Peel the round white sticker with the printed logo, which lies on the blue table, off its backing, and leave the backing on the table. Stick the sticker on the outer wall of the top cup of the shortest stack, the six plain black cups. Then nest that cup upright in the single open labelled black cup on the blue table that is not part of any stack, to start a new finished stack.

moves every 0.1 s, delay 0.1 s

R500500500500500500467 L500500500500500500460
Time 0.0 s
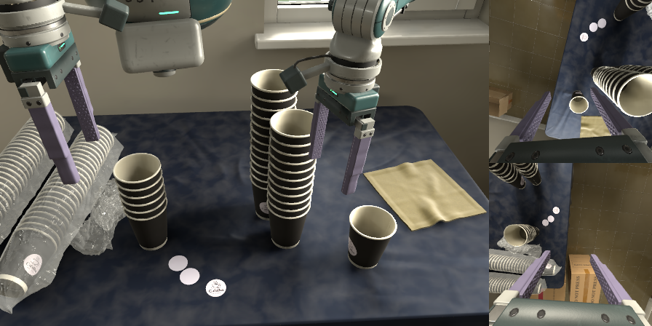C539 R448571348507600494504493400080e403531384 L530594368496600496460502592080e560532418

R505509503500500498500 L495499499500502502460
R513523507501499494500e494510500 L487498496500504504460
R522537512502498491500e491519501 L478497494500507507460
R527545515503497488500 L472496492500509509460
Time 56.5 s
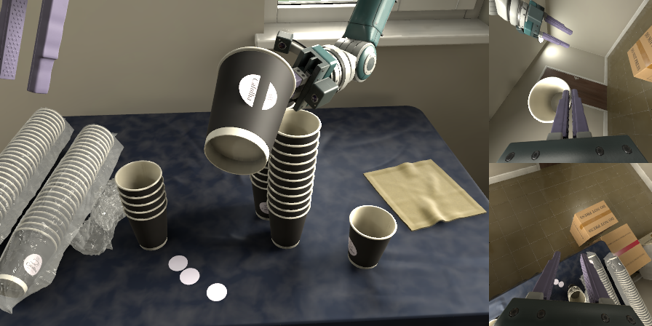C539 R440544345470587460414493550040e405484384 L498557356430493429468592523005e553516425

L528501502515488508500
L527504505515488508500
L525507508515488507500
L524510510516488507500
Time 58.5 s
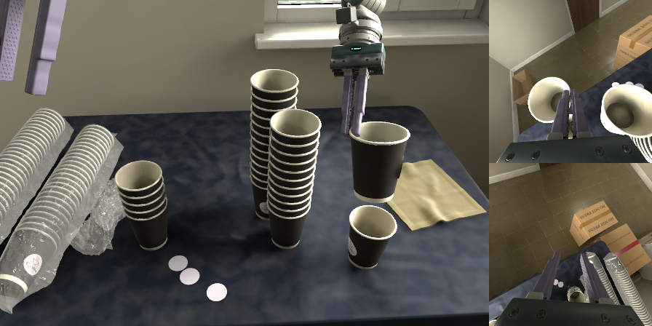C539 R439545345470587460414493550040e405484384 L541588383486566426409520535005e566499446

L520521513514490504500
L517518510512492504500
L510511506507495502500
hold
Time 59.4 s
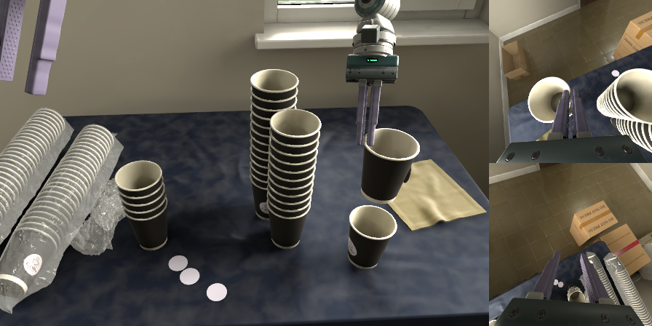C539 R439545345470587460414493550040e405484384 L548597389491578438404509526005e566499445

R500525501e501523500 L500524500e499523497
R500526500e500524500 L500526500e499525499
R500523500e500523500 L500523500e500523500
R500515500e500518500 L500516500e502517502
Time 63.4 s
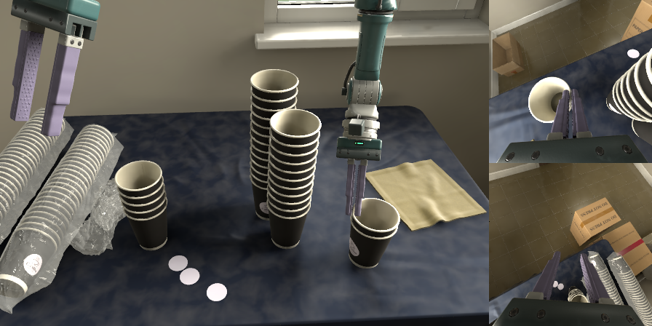C539 R439557345470587460414493550040e405496384 L550638388491578438404509526005e550537437

hold
L499502500500500500520
L499501500
hold
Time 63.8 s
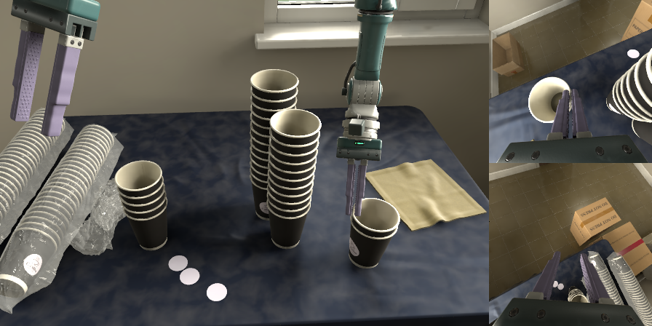C539 R439557345470587460414493550040e405496384 L550638388491578438404509526005e550537437

hold
hold
hold
hold
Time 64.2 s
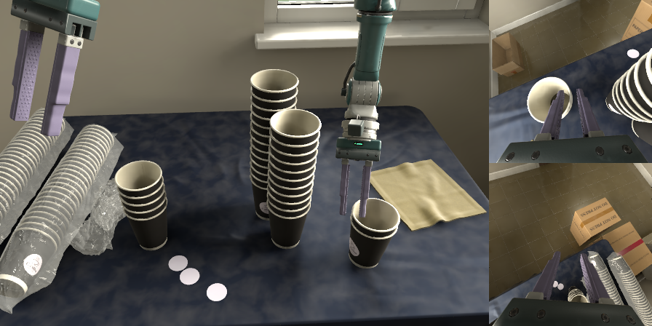C539 R439557345470587460414493550040e405496384 L550638388491578438404509526025e549538437

L500498500
L500491500
L501481501
L503469502
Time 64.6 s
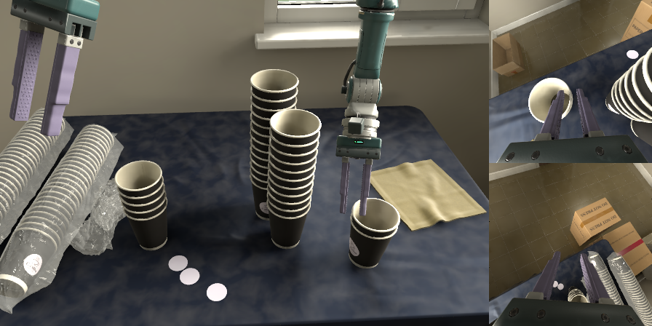C539 R439557345470587460414493550040e405496384 L550636388491578438404509526025e551536437

L505459505
L511452510
L516451515
L518455516
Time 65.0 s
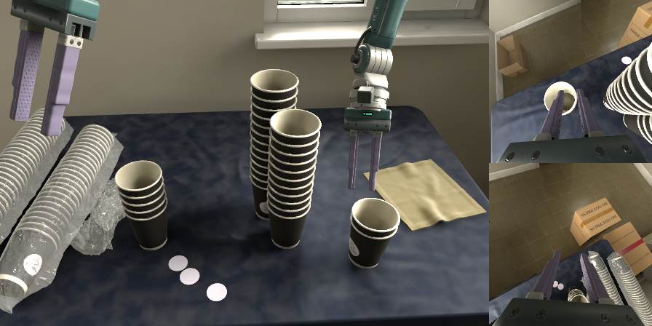C539 R439557345470587460414493550040e405496384 L552623390491578438404509525025e561523443

L515463514
L509477508
hold
hold
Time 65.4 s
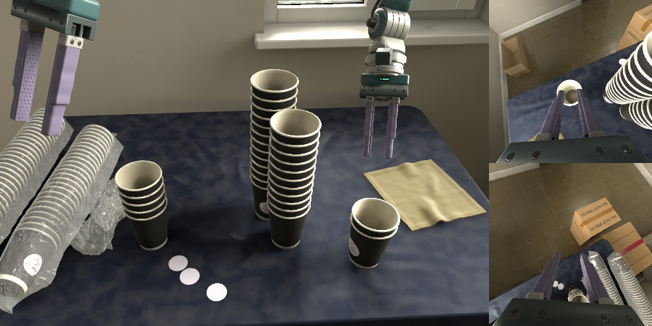C539 R439557345470587460414493550040e405496384 L558608396491578438404509526025e567508448

hold
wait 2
L500500501
hold
hold
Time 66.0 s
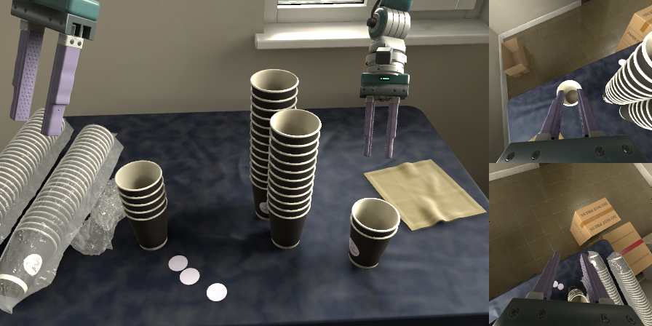C539 R439557345470587460414493550040e405496384 L558608396491578438404509526025e567508448

hold
hold
hold
hold
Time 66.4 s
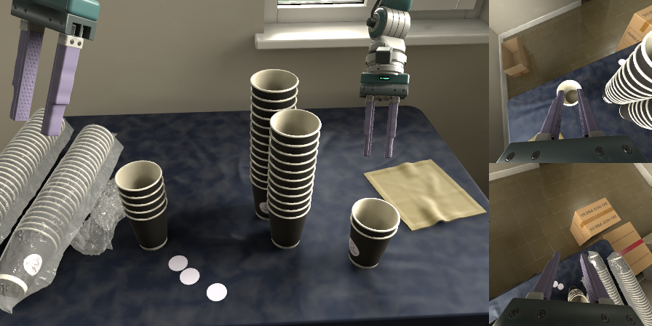C539 R439557345470587460414493550040e405496384 L558608396491578438404509526025e567508448

hold
hold
hold
hold
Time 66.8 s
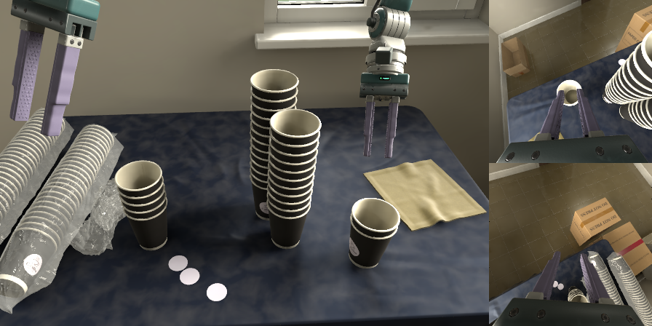C539 R439557345470587460414493550040e405496384 L558608396491578438404509526025e567508448

done
